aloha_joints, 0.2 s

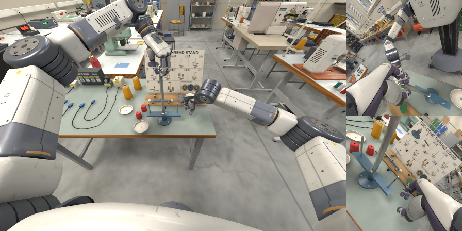R joints 73 26 -77 99 -131 71 -133, 586 -8 101, 0 0 -100, 90 43 0, 28, tips 15 25 124, 24 69 126, 6 68 125, -10 40 66, -21 39 60. L joints 105 29 -88 60 134 -99 -78, 578 136 313, 1 0 -100, 47 88 1, 16, tips 16 -30 123, 24 -61 126, 7 -61 126, -10 -43 56, -22 -42 51. Torso joints 607. Camera 128 12 557, 66 10 -74, 15 -99 0
[1.832, 0.500, -1.539, 1.050, 2.338, -1.722, -1.365, 0.17, 0.016, -0.030, 0.123, 0.024, -0.061, 0.126, 0.007, -0.061, 0.126, -0.010, -0.043, 0.056, -0.022, -0.042, 0.051, 1.269, 0.460, -1.340, 1.727, -2.287, 1.242, -2.322, 0.29, 0.015, 0.025, 0.124, 0.024, 0.069, 0.126, 0.006, 0.068, 0.125, -0.010, 0.040, 0.066, -0.021, 0.039, 0.060, 0.607]

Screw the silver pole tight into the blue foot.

[1.881, 0.660, -1.593, 1.314, 2.263, -1.384, -0.883, 0.16, 0.016, -0.032, 0.123, 0.024, -0.061, 0.125, 0.007, -0.063, 0.125, -0.010, -0.042, 0.056, -0.021, -0.041, 0.052, 1.268, 0.461, -1.340, 1.727, -2.288, 1.240, -2.322, 0.29, 0.015, 0.025, 0.124, 0.024, 0.069, 0.126, 0.006, 0.068, 0.125, -0.010, 0.040, 0.065, -0.021, 0.039, 0.059, 0.609]
